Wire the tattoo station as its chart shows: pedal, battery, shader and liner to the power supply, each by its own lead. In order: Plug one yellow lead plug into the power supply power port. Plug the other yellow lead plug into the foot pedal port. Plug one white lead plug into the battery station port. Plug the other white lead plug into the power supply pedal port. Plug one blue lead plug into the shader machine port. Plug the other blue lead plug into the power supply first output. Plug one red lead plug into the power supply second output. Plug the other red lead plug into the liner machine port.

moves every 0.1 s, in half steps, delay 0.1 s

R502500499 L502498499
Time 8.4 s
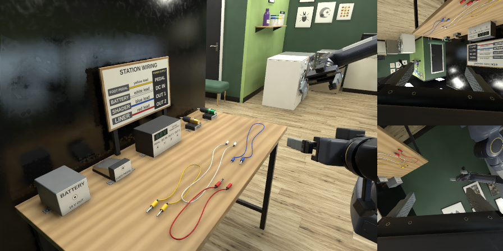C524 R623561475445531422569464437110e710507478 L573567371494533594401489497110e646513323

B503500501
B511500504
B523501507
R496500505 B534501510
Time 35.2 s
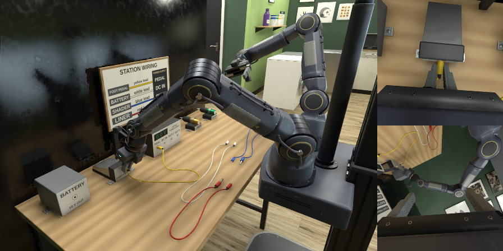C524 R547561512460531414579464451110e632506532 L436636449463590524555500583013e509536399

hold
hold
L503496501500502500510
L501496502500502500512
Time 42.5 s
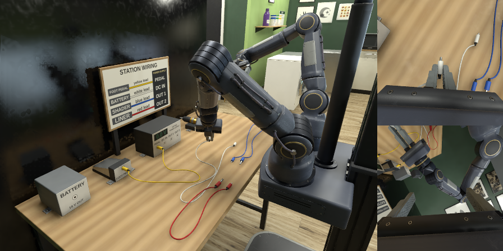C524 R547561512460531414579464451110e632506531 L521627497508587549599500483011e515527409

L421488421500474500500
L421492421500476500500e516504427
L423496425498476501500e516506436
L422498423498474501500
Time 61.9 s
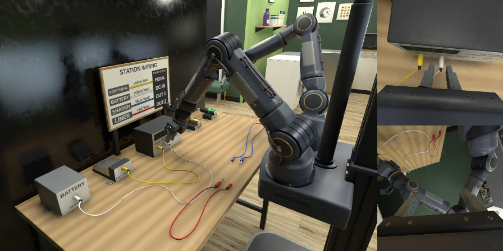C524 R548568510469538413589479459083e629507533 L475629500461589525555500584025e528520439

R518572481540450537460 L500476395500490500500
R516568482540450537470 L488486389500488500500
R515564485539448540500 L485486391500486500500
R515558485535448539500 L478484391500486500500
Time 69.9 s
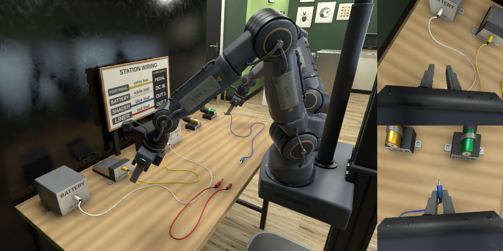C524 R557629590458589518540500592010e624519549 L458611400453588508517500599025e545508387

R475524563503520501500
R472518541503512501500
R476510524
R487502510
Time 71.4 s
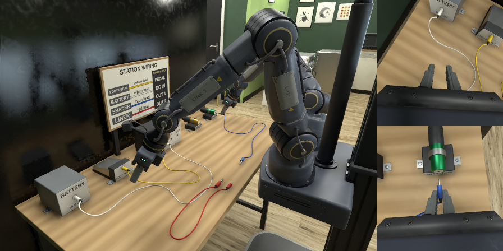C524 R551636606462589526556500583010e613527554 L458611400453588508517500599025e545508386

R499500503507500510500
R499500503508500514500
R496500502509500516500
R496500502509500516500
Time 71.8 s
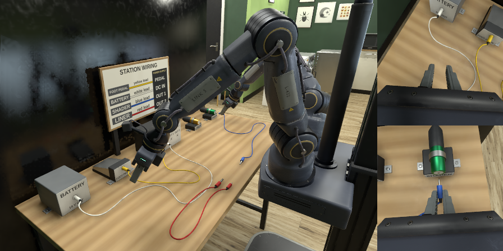C524 R550636607456585529556500583010e616528556 L458611400453588508517500599025e545508386

R496500502510500513500
R497500503510500513500
R496500502508500514500
R495500504507500512500
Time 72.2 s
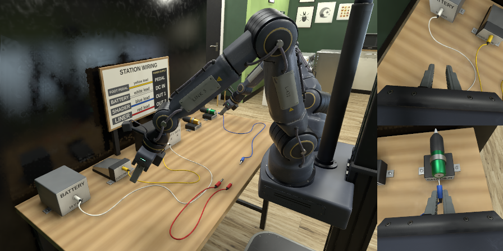C524 R549636607448578535556500583010e621530559 L458611400453588508517500599025e545508386

R493500505506498508500
R490498507502500505500
R488498507
R493500503500500500500
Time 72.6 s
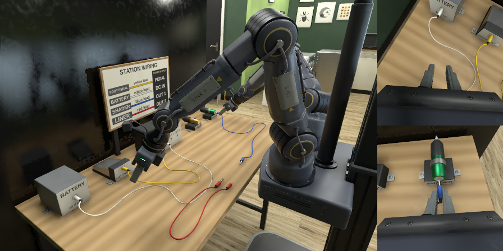C524 R547637609443572538556500583010e624533562 L458611400453588508517500599025e545508386

hold
hold
R497496503
R495496504
R491496509
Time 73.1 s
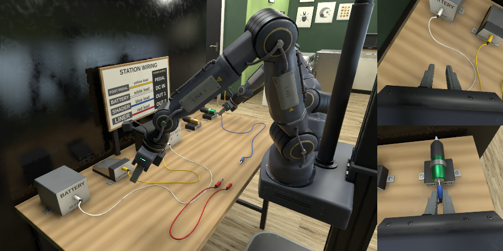C524 R547637609443573538556500583010e623533562 L458611400453588508517500599025e545508387

R483494512
R480492513
R477490517
hold
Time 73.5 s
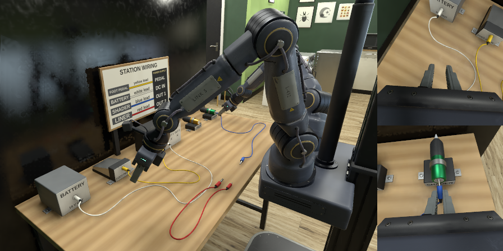C524 R546638610444575537556501583011e622534562 L458611400453588508517500599025e545509387

hold
R481484513
hold
R485484511
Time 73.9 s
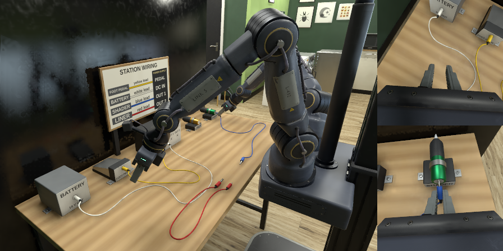C524 R546638610444575536556501583011e621534562 L458611400453588508517500599025e545509387

R493484505
R504484498
R505490496
hold
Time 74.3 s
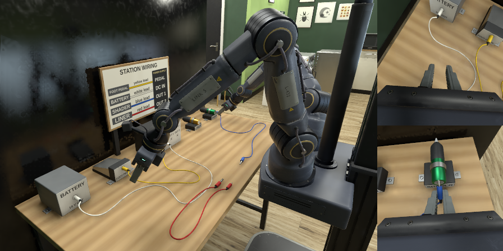C524 R546636610443573538556500583011e622533562 L458611400453588508517500599025e545508387

hold
hold
hold
hold
R504498500
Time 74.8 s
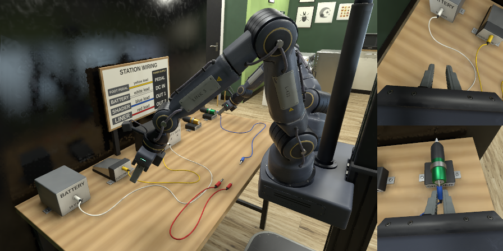C524 R546636610443572538556500583011e623533562 L458611400453588508517500599025e545508387

hold
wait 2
R502496499
R501494502
R493494505
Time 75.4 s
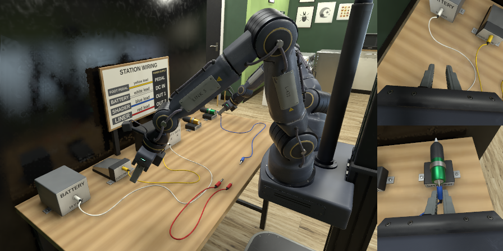C524 R547636610443573538556500583011e624533562 L458611400453588508517500599025e545508387

R488496507
R488500507
R490498507
R489500505
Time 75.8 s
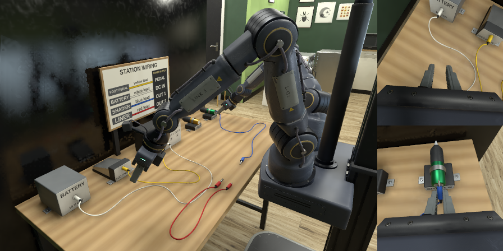C524 R545635611443572538556500583011e622534562 L458611400453588508517500599025e545508387

R493502503
hold
hold
R501502497
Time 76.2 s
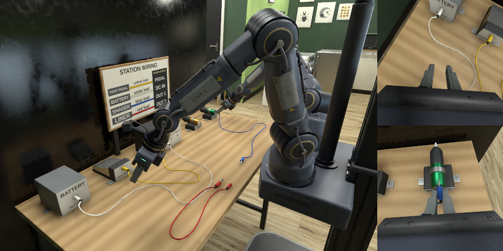C524 R544635612443572539556500583011e622534562 L458611400453588508517500599025e545509387

R505502496
R506502493
hold
hold
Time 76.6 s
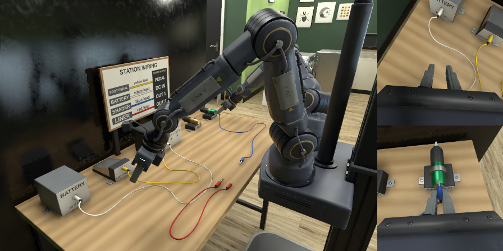C524 R545636611443572538556500583011e622534562 L458611400453588508517500599025e545509387

hold
R510502493494500492500
R522502486487500481500
R543502473483500470500
R557506462478500466500
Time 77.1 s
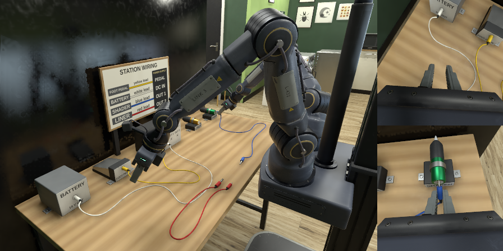C524 R548636609449579533555500583011e618529558 L458611400453588508517500599025e545508386

R556520462484500474500
R543536474
R525542487
R510532493
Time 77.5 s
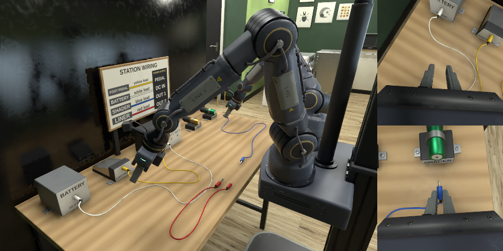C524 R557641602462589526555500583011e616527555 L458611400453588508517500599025e545508386

R503516497
hold
hold
hold
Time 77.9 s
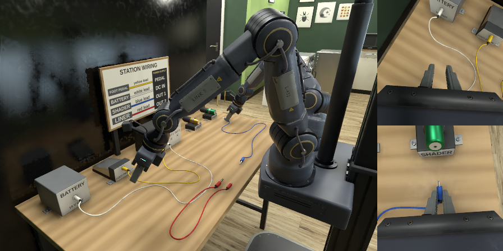C524 R558645602462589526555499583011e616529557 L458611400453588508517500599025e545508387

R502502499498500501513
hold
hold
hold
hold
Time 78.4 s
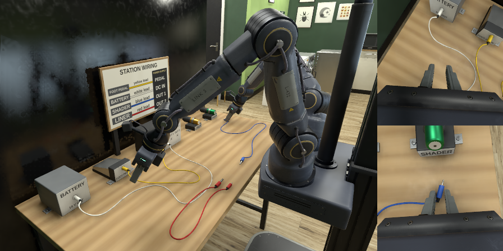C524 R558645602462589525555500583024e616530558 L458611400453588508517500599025e545509386

hold
R505488496
R514472492
R522454486
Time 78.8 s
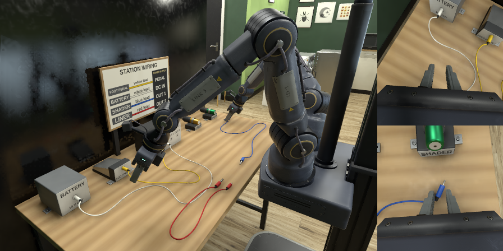C524 R559644601461589525555500583024e617529557 L458611400453588508517500599025e545508386

R527438482
R527438482
R521456488
R515474494
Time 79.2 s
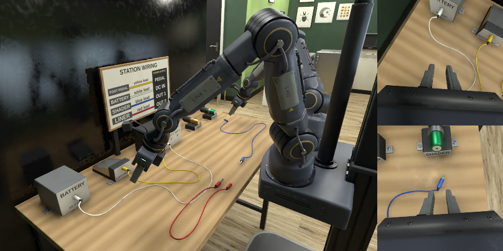C524 R564632598461589526555500583024e623520550 L458611400453588508517500599025e545508386

hold
R502498499
hold
R502498499
hold
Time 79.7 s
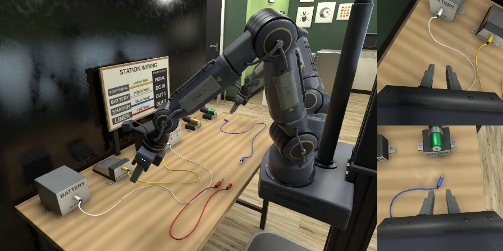C524 R565630597461589525555500583024e625518548 L458611400453588508517500599025e545508387

hold
R500498500
hold
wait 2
R497504499500510500500
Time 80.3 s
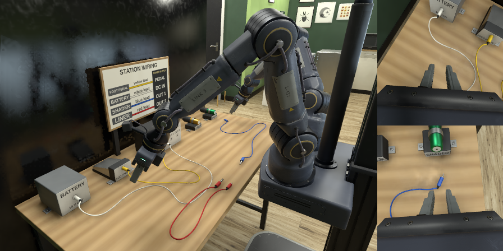C524 R565630597461589525555500583024e625518548 L458611400453588508517500599025e545508387

R493508499500520500500
R488516499500534500500
R487520501500546500500
R485524500500550500500
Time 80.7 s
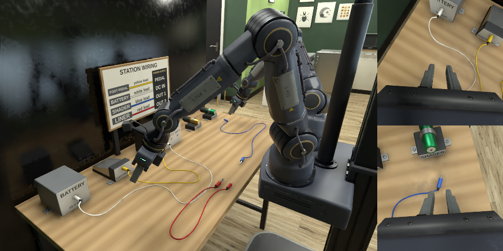C524 R562633598469589533574501568024e611518543 L458611400453588508517500599025e545508387

R485526505502548499500
R486536513502532499500
R487546519500514500500
R494544520500504500500
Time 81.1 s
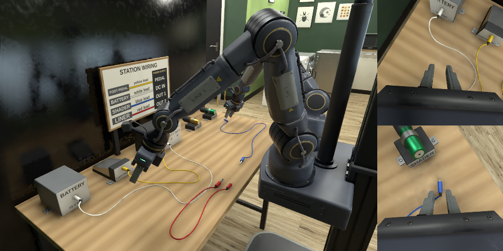C524 R559640599478589540588500548024e596521538 L458611400453588508517500599025e545508387

R495532513500502500476
R498514505
hold
hold
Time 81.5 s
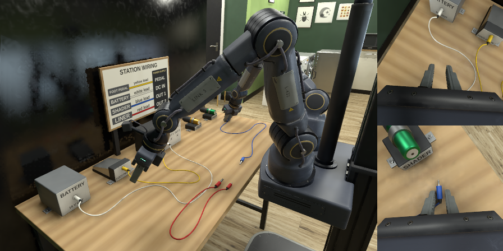C524 R558646602479589541588500547013e591527541 L458611400453588508517500599025e545508387

hold
hold
R502496499
R503484497
R506468493
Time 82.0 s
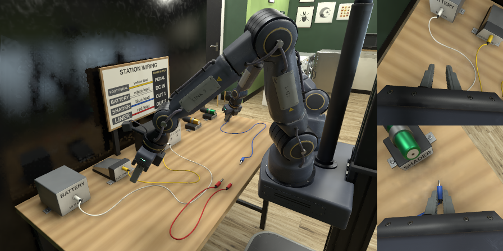C524 R558645602479589540588500547010e592527541 L458611400453588508517500599025e545508386

R508454488
R510448487
R509456490
R506472493
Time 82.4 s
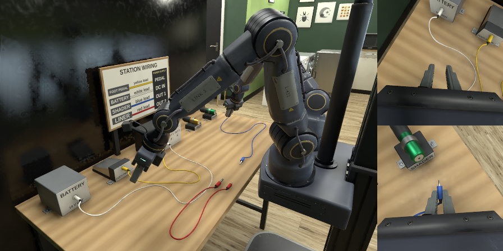C524 R559635599478589541588500547010e596520535 L458611400453588508517500599025e545508386

R503486497
hold
hold
R501498502500492500500
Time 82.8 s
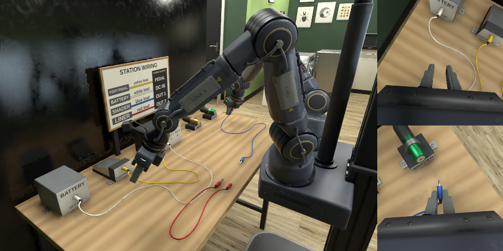C524 R560633599479589540588500547010e596519534 L458611400453588508517500599025e545508386

R500498504500482500500
R499500507500470500500
R497502508501460502500
R495500509501454502500
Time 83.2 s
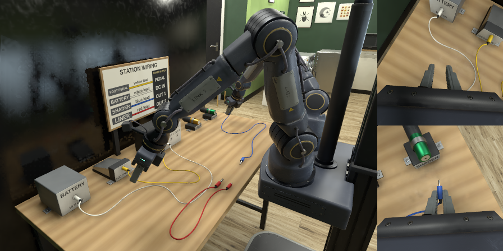C524 R559633600471589535577500564010e606519542 L458611400453588508517500599025e545508386

R492500512500454500500
R479504518498464501500
R467510525499478503500
R468512521501490502500
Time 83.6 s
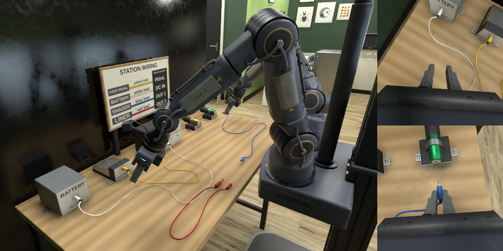C524 R554635604462589526557500582010e615525553 L458611400453588508517500599025e545508386

R477508512500496500500
R489502505
R499498503
hold
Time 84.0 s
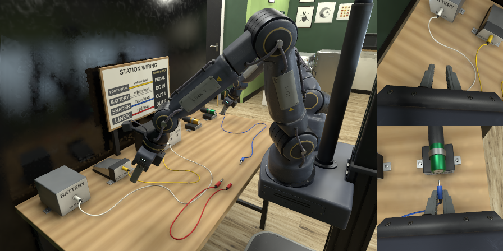C524 R551636606462589525555500583010e613527554 L458611400453588508517500599025e545508386

hold
R493500505
R483500512
R481498513
R485498511
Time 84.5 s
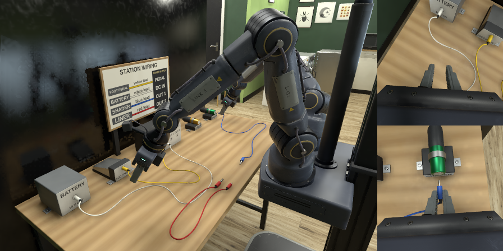C524 R549636608462589525556500583010e612528555 L458611400453588508517500599025e545508386

R486498508
R488498507
hold
hold
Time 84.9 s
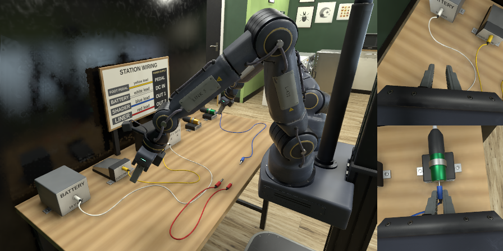C524 R546636610462589525556500583010e610530556 L458611400453588508517500599025e545508386

hold
R497496503
R495496504
R490496507
R484496509
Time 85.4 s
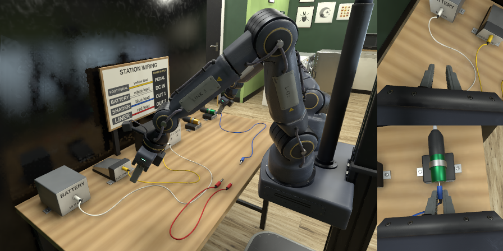C524 R545636610462589525556500583010e609530556 L458611400453588508517500599025e545508387

R483496510
R481496513503500503500
R481496513
hold
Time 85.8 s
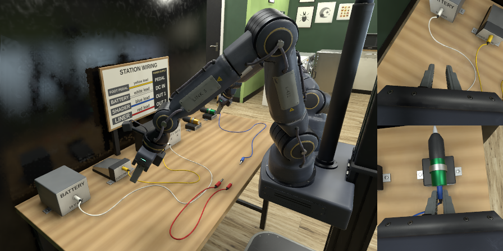C524 R544636611463590524556500583010e608531556 L458611400453588508517500599025e545509387

hold
R497496503
R504496498
R505496496
hold
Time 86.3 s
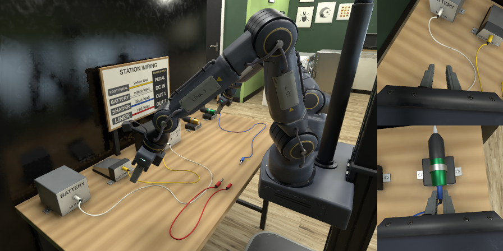C524 R544636611462589525556500583010e608531556 L458611400453588508517500599025e545509387

R503496497
hold
R503496497500500500510
R502496499500500500508
R500496500500500500514
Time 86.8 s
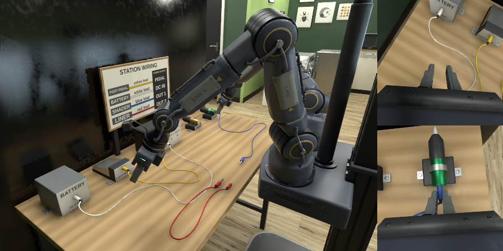C524 R544636611462589526556500583010e608531556 L458611400453588508517500599025e545508386

hold
hold
hold
hold
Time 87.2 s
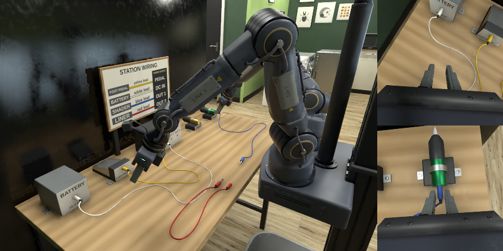C524 R544636611462589526556500583019e608531556 L458611400453588508517500599025e545508386

hold
R504496498
R510480493
R519464483500498500500
R528452459500488500500
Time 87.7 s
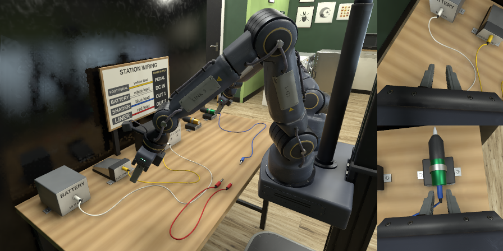C524 R545634611462589526556500583024e609529555 L458611400453588508517500599025e545508386

R529450432498478501500
R526468410500466500500
R519490393500458500500
R515500384500452500500
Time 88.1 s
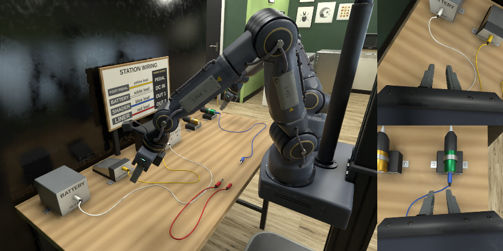C524 R550625594458589518539499592024e622519549 L458611400453588508517500599025e545508386

R513500385498452501500
R515500384498452501500
R515500384500452500500
R516500383500452500500e519490487
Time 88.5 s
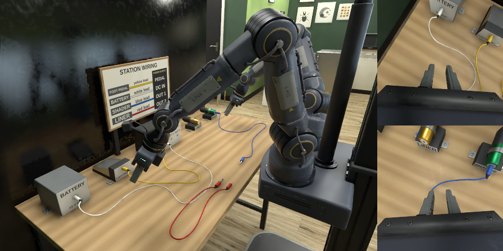C524 R553625569454589502504500600024e630516547 L458611400453588508517500599025e545508387

R517500385499452498500
R515498386497452499500
R517498385498452501500
R518500387498454501500
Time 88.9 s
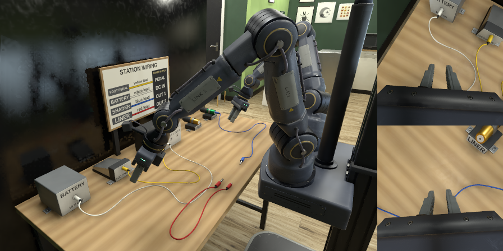C524 R556625544456589486468500595024e633514545 L458611400453588508517500599025e545509387

R517500385500452500500
R517502385500452500500
R519506389498454501500
R519510389498454501500
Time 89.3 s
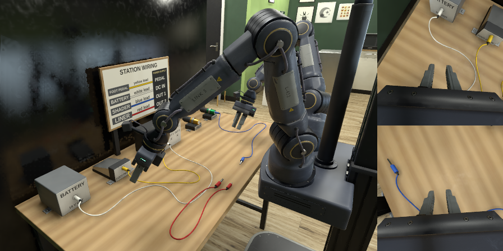C524 R558626523463589473441499580024e631514544 L458611400453588508517500599025e545509387

R521512388499454498500
R519512400500458500500
R518512411500462500500
R512508438498472501500
